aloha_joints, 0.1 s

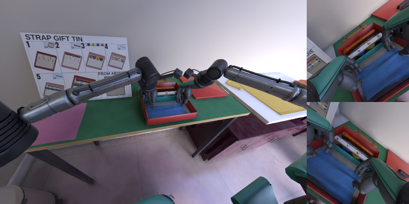R joints 96 89 -83 118 81 -64 37, 484 -340 45, -19 15 -97, 98 -4 -20, 20, tips 15 29 124, 24 64 125, 6 65 125, -10 40 66, -21 39 59. L joints 94 -2 -80 79 57 -82 69, 506 -190 46, -22 -9 -97, -95 23 20, 20, tips 15 -29 124, 24 -65 125, 6 -65 125, -10 -40 66, -21 -40 58. Torso joints 153. Base. Head -22 30. Camera 191 -34 396, 65 -33 -69, -37 -93 9
[1.640, -0.037, -1.395, 1.387, 0.996, -1.423, 1.213, 0.21, 0.015, -0.029, 0.124, 0.024, -0.065, 0.125, 0.006, -0.065, 0.125, -0.010, -0.040, 0.066, -0.021, -0.040, 0.058, 1.675, 1.547, -1.445, 2.053, 1.416, -1.116, 0.638, 0.21, 0.015, 0.029, 0.124, 0.024, 0.064, 0.125, 0.006, 0.065, 0.125, -0.010, 0.040, 0.066, -0.021, 0.039, 0.059, 0.153, 0.000, 0.000, 0.000, -0.388, 0.530]

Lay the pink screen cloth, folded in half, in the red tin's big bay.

[1.672, -0.030, -1.403, 1.395, 1.028, -1.425, 1.220, 0.21, 0.015, -0.029, 0.125, 0.024, -0.065, 0.125, 0.006, -0.065, 0.125, -0.010, -0.040, 0.066, -0.021, -0.040, 0.059, 1.690, 1.544, -1.431, 2.058, 1.427, -1.142, 0.643, 0.22, 0.015, 0.029, 0.124, 0.024, 0.065, 0.125, 0.006, 0.065, 0.125, -0.010, 0.040, 0.066, -0.021, 0.039, 0.059, 0.153, 0.000, 0.000, 0.000, -0.388, 0.530]
